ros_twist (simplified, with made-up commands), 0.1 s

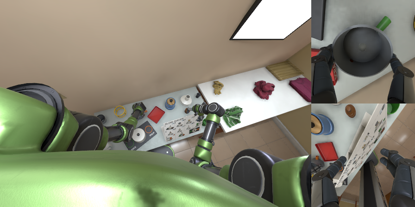R 437 -221 316, 0 0 -100, -42 -91 0, 81, tips 0 -50 146, 12 48 147, -12 48 147. L 453 289 57, 0 0 -100, 37 93 0, 125, tips 0 71 146, 12 -71 147, -12 -71 146. Base. Camera 94 14 1116, 43 10 -90, 22 -97 0

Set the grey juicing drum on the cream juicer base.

right_twist: {linear: {x: 0.000, y: 0.000, z: 0.000}, angular: {x: 0.00, y: 0.00, z: 0.00}}
right_gripper: {position: 0.065}
right_thumb: {thumb_x: 0.000, thumb_y: 0.070, thumb_z: 0.000}
right_index: {index_x: 0.000, index_y: -0.080, index_z: 0.000}
right_middle: {middle_x: 0.000, middle_y: -0.080, middle_z: 0.000}
left_twist: {linear: {x: -0.009, y: -0.031, z: 0.169}, angular: {x: 0.02, y: 0.01, z: 0.18}}
left_gripper: {position: 0.110}
left_thumb: {thumb_x: 0.000, thumb_y: 0.000, thumb_z: 0.000}
left_index: {index_x: 0.000, index_y: 0.000, index_z: 0.000}
left_middle: {middle_x: 0.000, middle_y: 0.000, middle_z: 0.000}
cmd_vel: {linear: {x: 0.000, y: 0.000}, angular: {z: 0.00}}
